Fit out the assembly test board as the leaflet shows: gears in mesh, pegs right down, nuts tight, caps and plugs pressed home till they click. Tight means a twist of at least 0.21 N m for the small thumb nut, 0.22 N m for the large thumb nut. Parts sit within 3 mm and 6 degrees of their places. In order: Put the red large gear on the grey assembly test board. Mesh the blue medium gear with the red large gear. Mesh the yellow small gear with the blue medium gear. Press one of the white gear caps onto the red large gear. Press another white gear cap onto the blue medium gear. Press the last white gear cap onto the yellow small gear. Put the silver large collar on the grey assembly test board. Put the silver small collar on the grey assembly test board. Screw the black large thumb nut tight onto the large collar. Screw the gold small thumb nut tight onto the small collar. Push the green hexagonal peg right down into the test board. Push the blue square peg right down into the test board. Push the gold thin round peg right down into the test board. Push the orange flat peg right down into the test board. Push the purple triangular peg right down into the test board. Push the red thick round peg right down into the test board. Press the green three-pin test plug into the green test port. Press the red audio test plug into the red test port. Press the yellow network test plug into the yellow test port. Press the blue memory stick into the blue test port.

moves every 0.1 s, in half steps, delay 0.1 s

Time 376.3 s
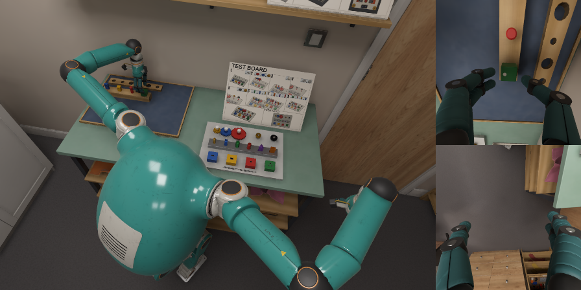C553 R607703327500600500518500598126t500425646i512574647m488574647e555659276 L408733520500600500516500599044t500531645i512470647m488470647e362667461

L500530500
L502526501
L502518501
L500512500
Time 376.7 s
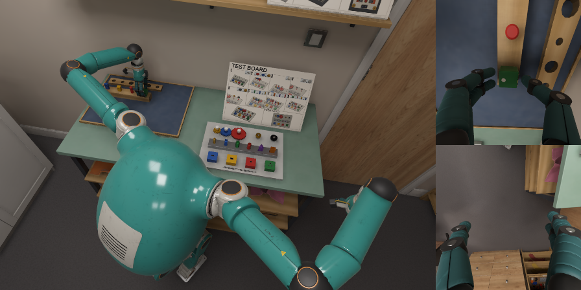C553 R607703327500600500518500598126t500425646i512574647m488574647e555659276 L408739520500600501515499599044t500531645i512470647m488470647e363667461

hold
L500502500
L500502500
hold
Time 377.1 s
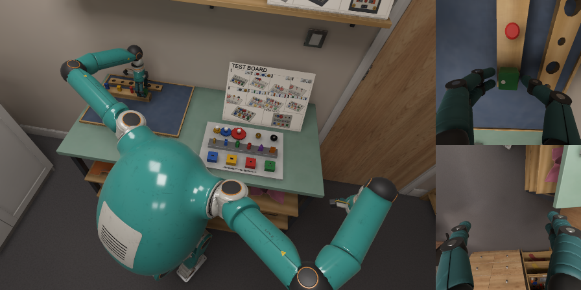C553 R607703327500600500518500598126t500425646i512574647m488574647e555659276 L408740520500600501515499599044t500531645i512470647m488470647e363667461

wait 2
Lt500495500i500505500m500505500
hold
Li500505500m500505500
Lt500496500i500505500m500505500
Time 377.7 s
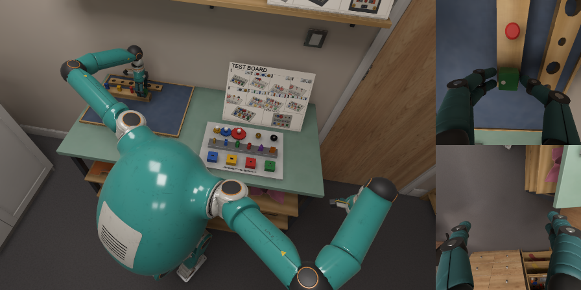C553 R607703327500600500518500598126t500425646i512574647m488574647e555659276 L408740520500600501515499599036t500527645i512474647m488474646e363667461

Lt500496500i500505500m500505500
Lt500496500i500505500m500505500
Lt500501500i500501500m500501500
Lt500491497i500507498m500507498
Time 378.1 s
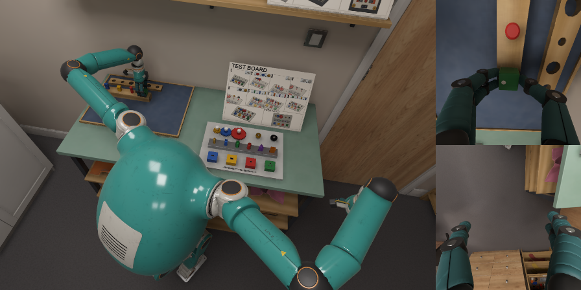C553 R607703327500600500518500598126t500425646i512574647m488574647e555659276 L408740520500600501515499599030t500525646i512478647m488478647e363667461

Lt500481493i500514495m500514495
Lt500474489i500519493m500519493
hold
Li500520493m500520493
